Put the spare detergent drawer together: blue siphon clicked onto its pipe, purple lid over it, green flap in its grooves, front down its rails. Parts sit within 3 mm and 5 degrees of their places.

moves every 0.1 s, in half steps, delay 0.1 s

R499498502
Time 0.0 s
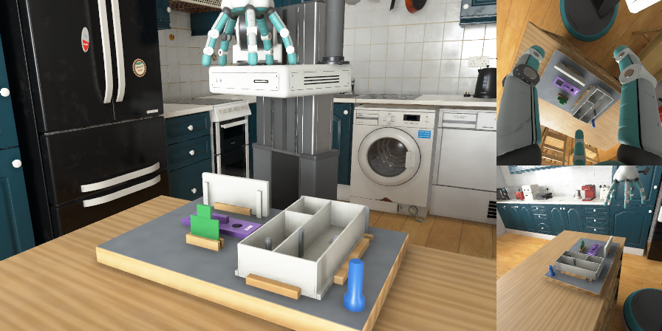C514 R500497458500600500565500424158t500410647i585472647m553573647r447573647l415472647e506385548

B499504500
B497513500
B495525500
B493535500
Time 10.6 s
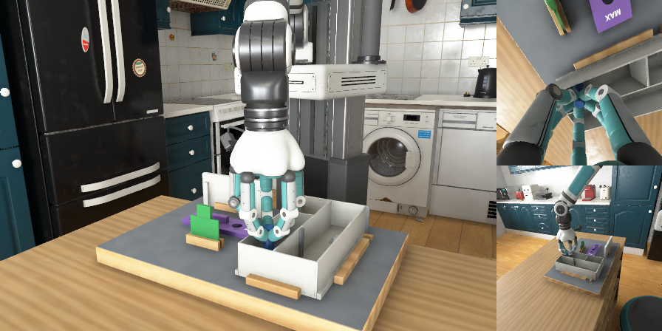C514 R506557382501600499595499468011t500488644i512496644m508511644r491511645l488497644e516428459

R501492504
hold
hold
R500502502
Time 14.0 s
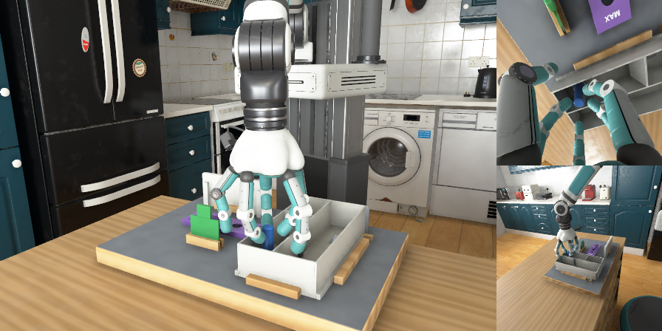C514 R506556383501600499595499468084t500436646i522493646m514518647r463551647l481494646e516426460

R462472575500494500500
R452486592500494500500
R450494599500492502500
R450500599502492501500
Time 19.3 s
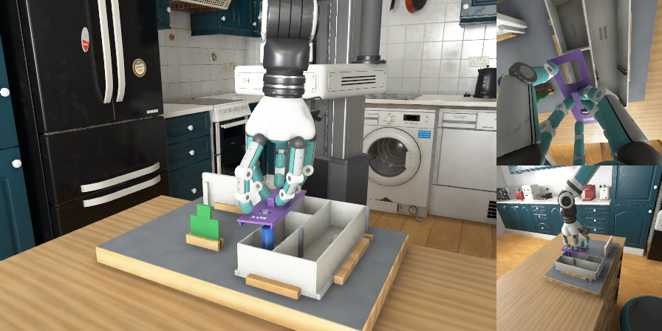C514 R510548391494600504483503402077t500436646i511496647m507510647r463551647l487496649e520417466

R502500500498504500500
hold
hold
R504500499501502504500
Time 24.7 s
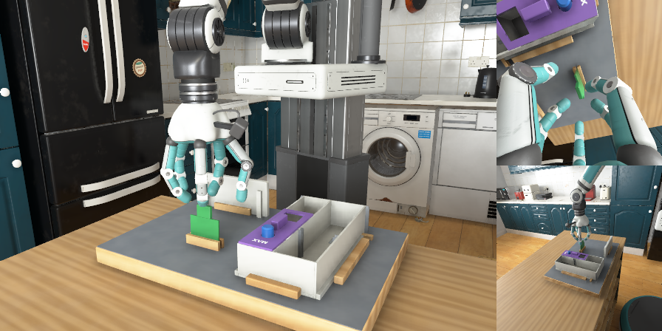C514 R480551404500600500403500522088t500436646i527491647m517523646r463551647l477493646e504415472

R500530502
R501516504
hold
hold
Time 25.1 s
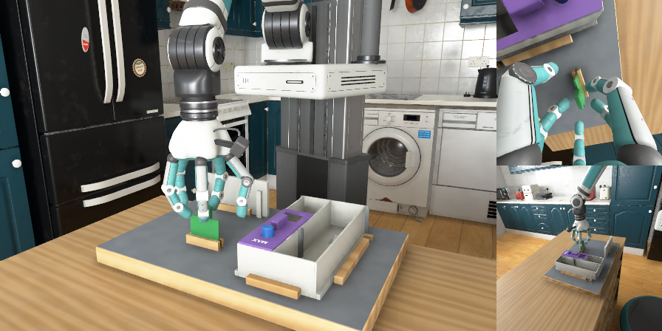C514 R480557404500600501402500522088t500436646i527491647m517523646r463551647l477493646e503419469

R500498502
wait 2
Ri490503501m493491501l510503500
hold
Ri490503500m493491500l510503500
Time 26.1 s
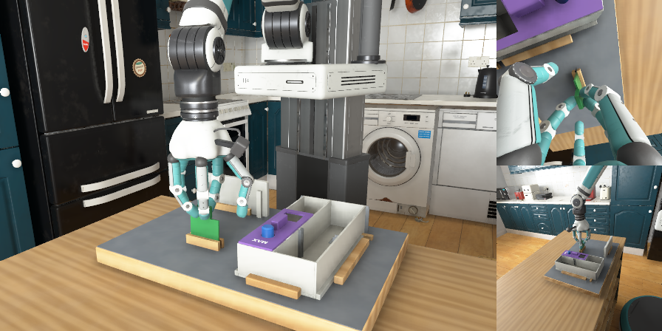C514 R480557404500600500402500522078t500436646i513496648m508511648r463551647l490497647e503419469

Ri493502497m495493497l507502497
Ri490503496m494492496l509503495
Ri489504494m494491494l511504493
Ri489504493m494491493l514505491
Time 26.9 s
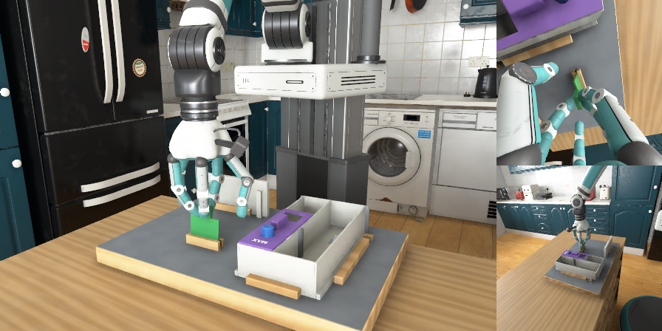C514 R480557404500600501402500522076t500436646i510497647m506509646r463551647l490497648e503419469

R501436504
R505428503
R519432495
R542446486501500498500
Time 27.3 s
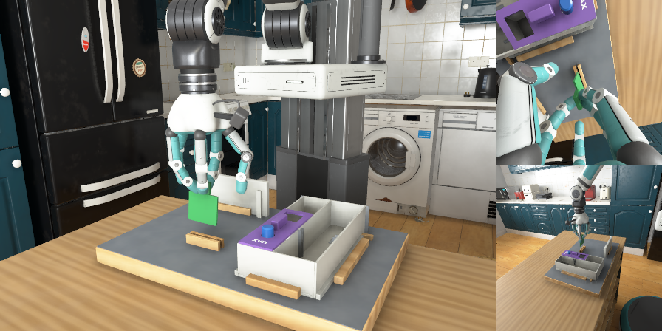C514 R480547404500600500402500522076t500436646i510497647m506509646r463551647l490497648e505412474

R564468474503500497500
R578488467505500497500
R586498465
R587498467503500497500
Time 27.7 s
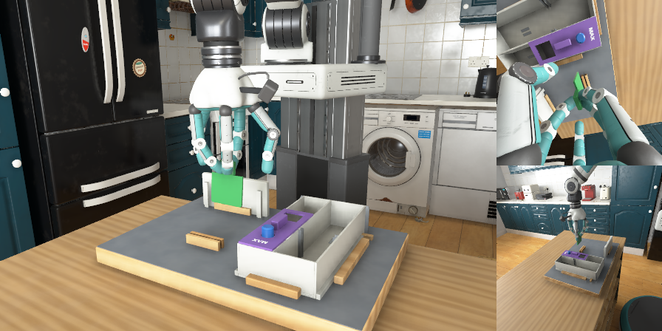C514 R493537399501600503402501522076t500436646i510497647m506509646r463551647l490497648e511410474

R587498469505502497500
R585498467
R585502467503500497500
R579504471503500497500
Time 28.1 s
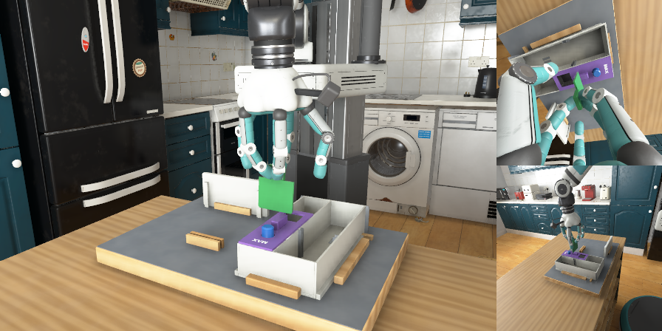C514 R512538391503600506403501522076t500436646i510497647m506509646r463551647l490497648e519414469

R557516480
R531524491501500498500
R510518498
hold
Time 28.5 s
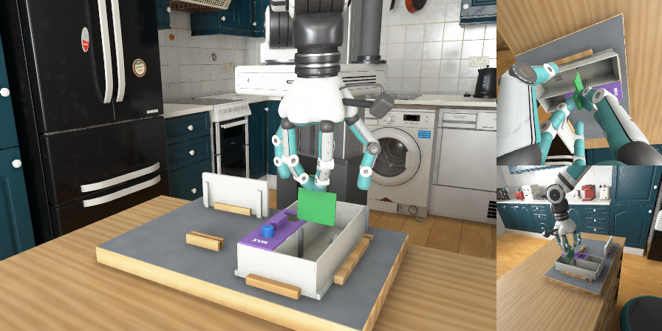C514 R524540386504600508403502522076t500436646i510497647m506509646r463551647l490497648e524420464

hold
hold
R500500502
R500506500501498498500
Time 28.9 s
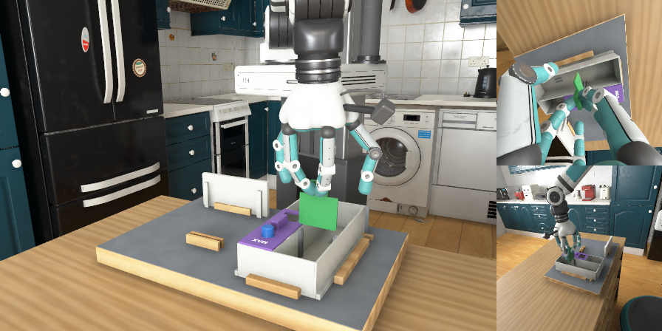C514 R525542385505600508403503522076t500436646i510497647m506509646r463551647l490497648e524420464

R498510500
R499514502
R501514504
R501514504
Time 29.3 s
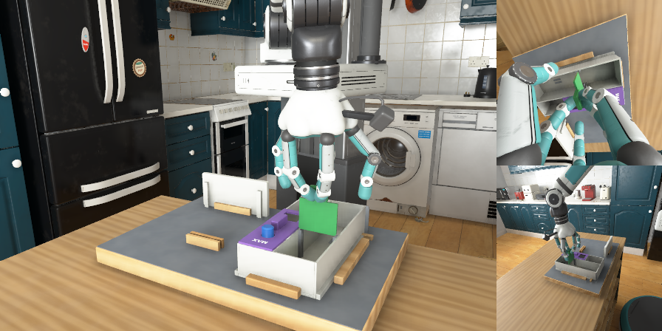C514 R524545385506599509402504522076t500436646i510497647m506509646r463551647l490497648e524422462

hold
hold
hold
hold
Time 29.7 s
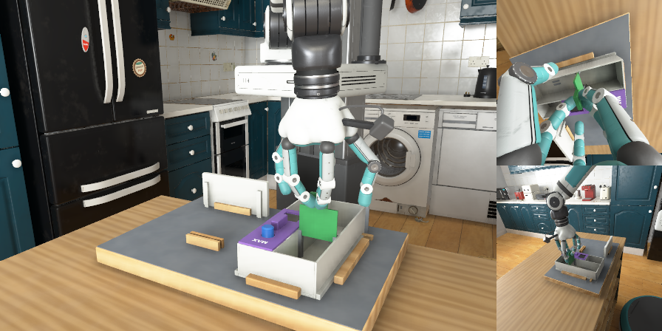C514 R524547385506599509402504522076t500436646i510497647m506509646r463551647l490497648e524423462

R500514502
R500530502
R499536504
R499532502498500500500
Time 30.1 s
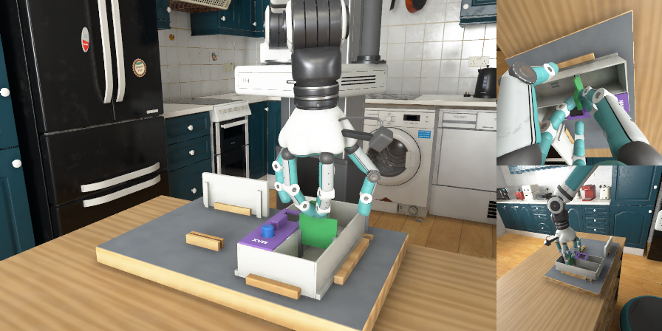C514 R524551385506599509402504522076t500436646i510497647m506509646r463551647l490497648e524425460

R501526504
R500518502
R500508502
hold
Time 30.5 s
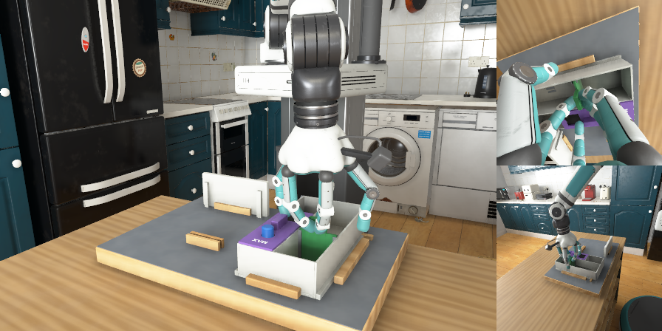C514 R524556385506599509402503522076t500436646i510497647m506509646r463551647l490497648e524428458

hold
Ri510497501m506509501l491497501
Rl490497501
Ri510497500m506509500l490497500
Ri510496500m507508500l490497500
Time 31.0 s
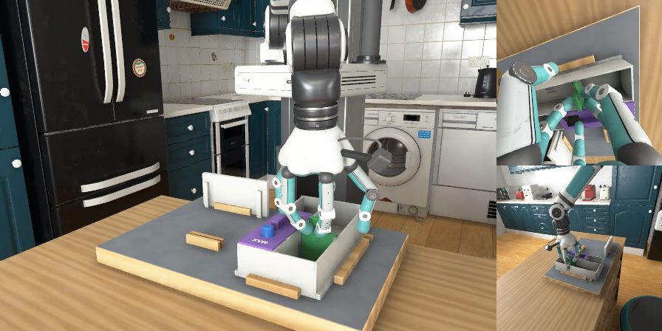C514 R524557385506599509402504522081t500436646i517495647m510515646r463551647l483495648e524429458

Ri509497500m506506500l496498499
Ri506498500m504504500l499499499
Rm501501501
Ri500500501l501500500
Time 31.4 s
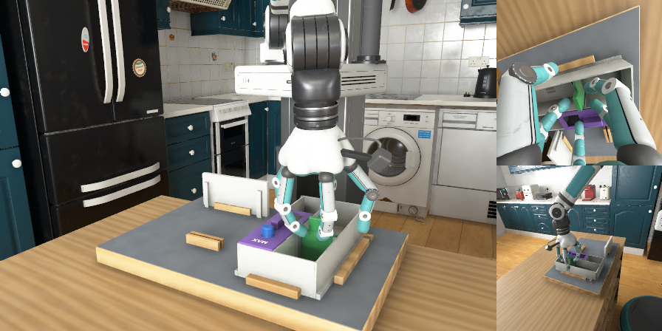C514 R524557385505599509402504522087t500436646i525492646m516522646r463551647l478493647e524429458

hold
Ri499500500
hold
hold
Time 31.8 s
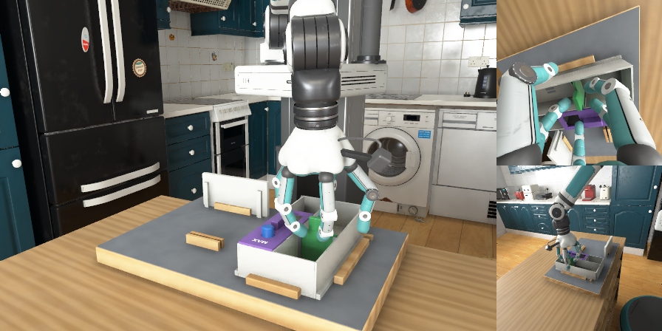C514 R524557385505599509402504522086t500436646i525492647m515522647r463551647l478493647e524429458

R499476506
R495454512
R482450535498500500500
R466464564
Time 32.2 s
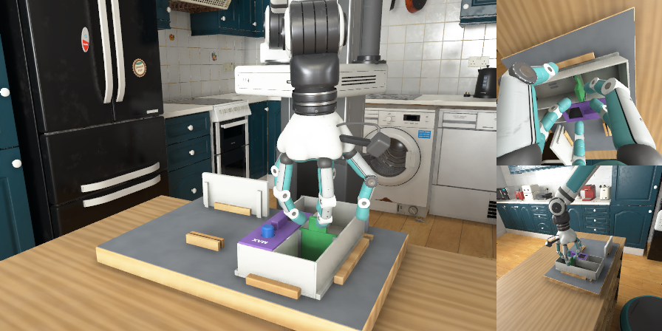C514 R523551386505600508402504522086t500436646i525492647m515522647r463551647l478493647e523425460

R456478583497500503500
R452492590497500503500
R451498594497500503500
R450498592497500503500
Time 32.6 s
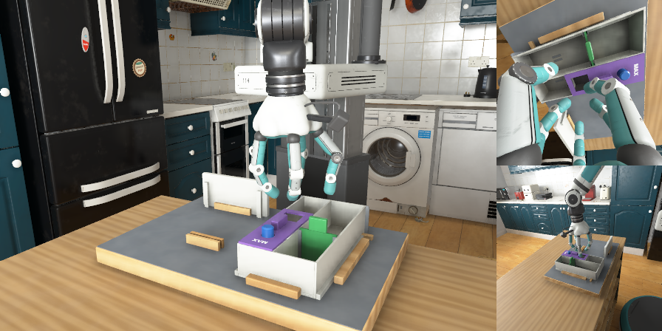C514 R514547404504600506402503522086t500436646i525492647m515522647r463551647l478493647e520413470

R450498592497500503500
R450498592497500503500
R450498592
R452498592497502503500
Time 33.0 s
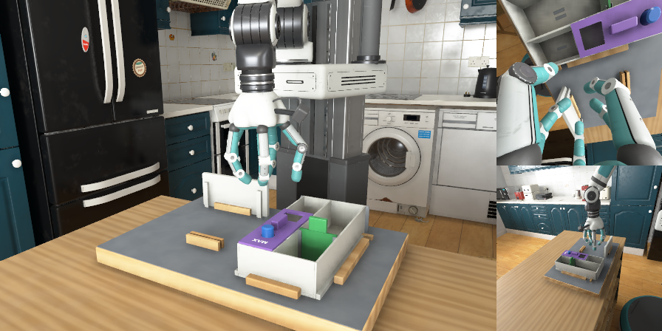C514 R503547423502600502402502521086t500436646i525492647m515522647r463551647l478493647e515404481

R453500587
R458500580499500502500
R466504564499500502500
R478508544499500502500
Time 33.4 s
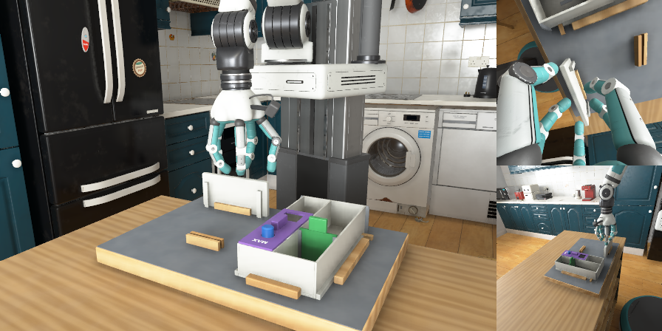C514 R493548441501600500402501522086t500436646i525492647m515522647r463551647l478493647e511398490

R489504523
R496500509
hold
hold
R500516502
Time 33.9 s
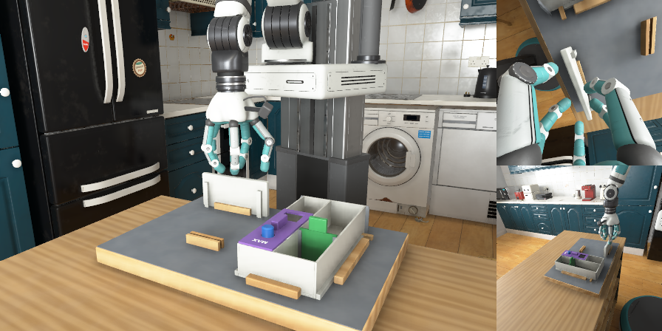C514 R491549445500600500402500522086t500436646i525492647m515522647r463551647l478493647e509398492

R500532502
R500536502
R499530502
R499516502
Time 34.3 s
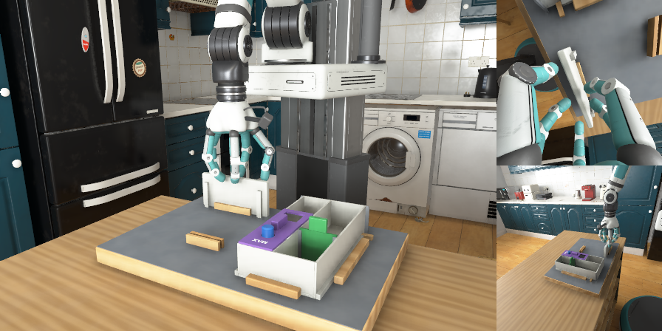C514 R491555445500600500402500522086t500436646i525492647m515522647r463551647l478493647e508401488

R500504502
hold
R501498504
Ri490503500m494492500l510503500
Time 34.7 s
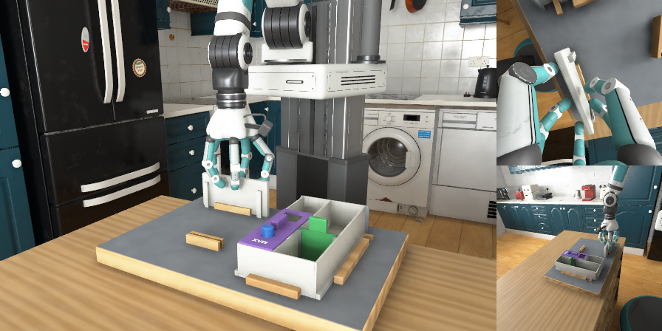C514 R491557445500600500402500522086t500436646i525492647m515522647r463551647l478493647e507402486

Rm494491500
Ri490503500m494491500l510503500
Rm497495499l506502499
hold
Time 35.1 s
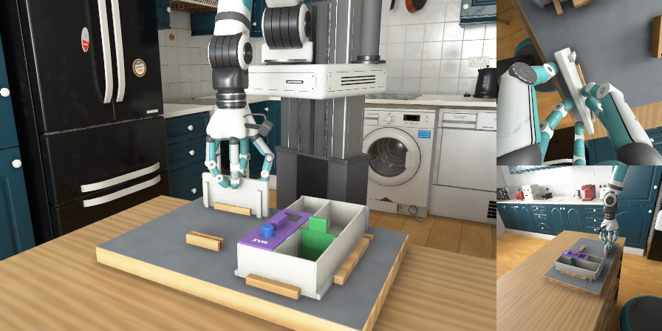C514 R491557445500600500402500522080t500436646i516494647m510514647r463551647l487496647e507402486

Ri497502499m498498499l506502498
Ri496502498m497498498l508503497
Ri495503497m496497498l510504496
Ri493502496m495496497l511504494
Ri492501496m495495497l512504493
Ri492500495m494494496l512503491
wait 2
R501474504
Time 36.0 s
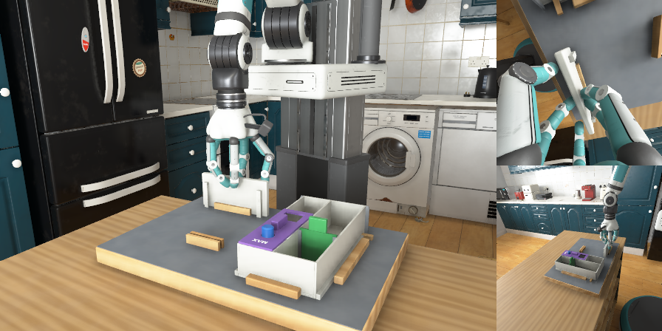C514 R491557445500600500402500522079t500436646i514496646m509512647r463551647l489496647e507402486

R502448501
R516432496
R534434488502500500500
R558454476
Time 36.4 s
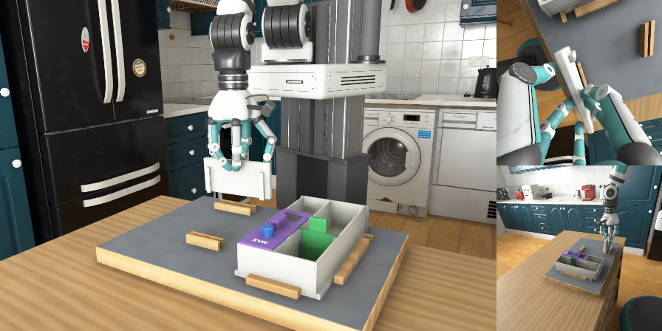C514 R493546444500600500402500522078t500436646i514496646m509511647r463551647l489496647e510397492

R578476467503500497500
R590490462503500497500
R590496462503500497500
R590498462503500497500
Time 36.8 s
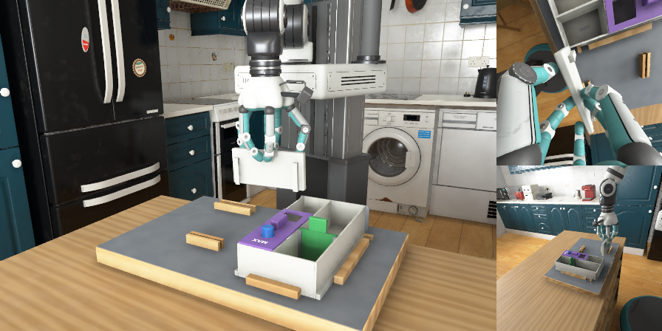C514 R510542436501600503402500522078t500436646i514496646m509511647r463551647l489496647e518395493

R590500462503500497500
R590498462503500495500
R586498465
R569498471501500498500
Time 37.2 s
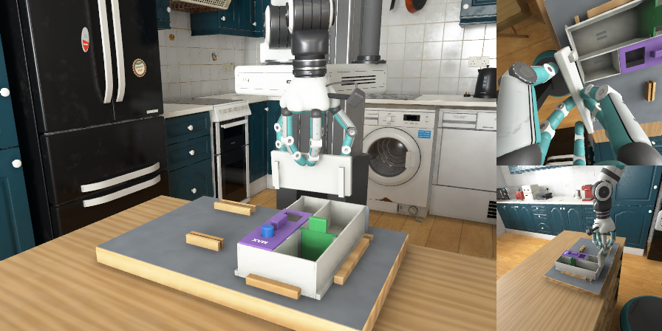C514 R528542428502600505402501522078t500436646i514496646m509511647r463551647l489496647e526398488

R549498482501500498500
R526498490
hold
hold
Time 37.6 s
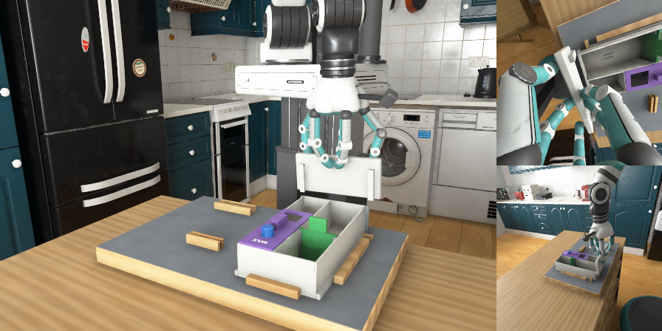C514 R539542423504600506403502522078t500436646i514496646m509511647r463551647l489496647e531401484

hold
hold
R500504502496500507500
R503510503493498512500
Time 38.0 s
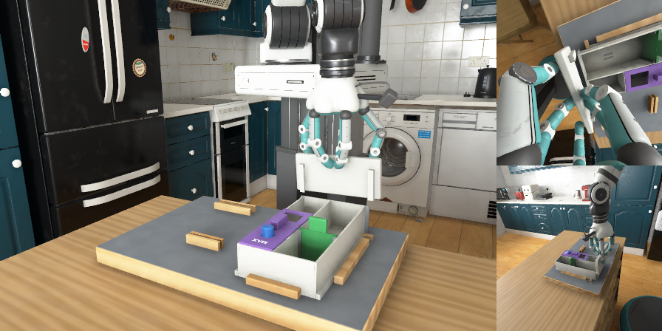C514 R539542423504600506403502522078t500436646i514496646m509511647r463551647l489496647e531401484

R502512501494498510500
R498510500
R496510499
R498510500
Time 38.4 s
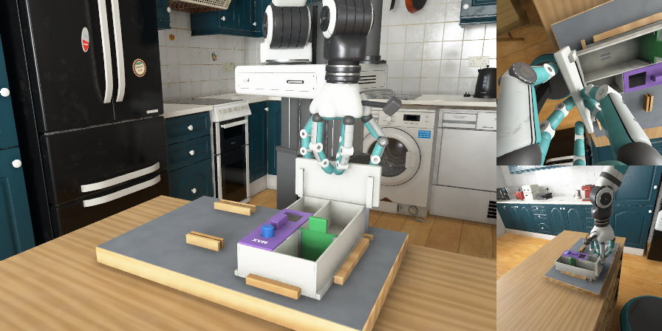C514 R539545423498600503402497521078t500436646i514496646m509511647r463551647l489496647e533401483

hold
R500500502
hold
hold
R499514502
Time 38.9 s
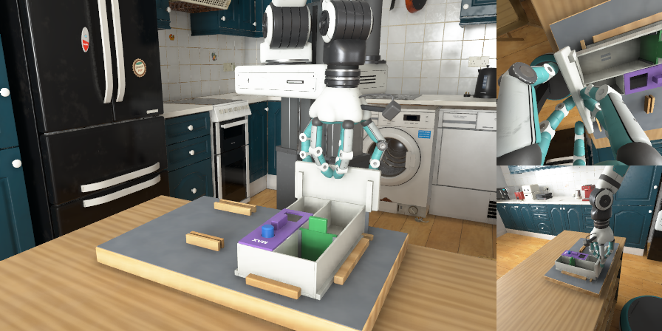C514 R539546423498600503402497521078t500436646i514496646m509511647r463551647l489496647e533402482

R499530502
R500538502
R500536502
R499530502
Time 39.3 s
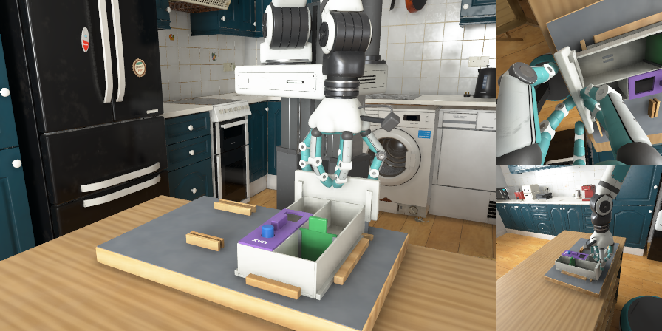C514 R539551423498600503402497521078t500436646i514496646m509511647r463551647l489496647e533405478

R499520502
R499510502
hold
Ri500499502m500501500l503501500
